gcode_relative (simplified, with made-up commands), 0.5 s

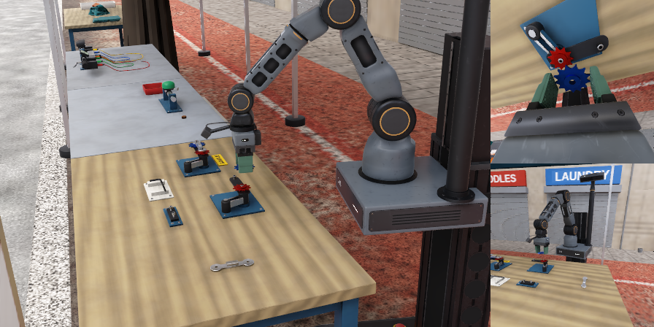R 451 -54 116, 0 1 -100, 4 -100 -1, 56. Base. Camera 547 1387 698, -6 -93 -37, -100 8 -4

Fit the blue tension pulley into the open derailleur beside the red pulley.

G91 G1 X23.1 Y-42.0 Z-28.1 A0.0 B0.0 C0.0 S45.7
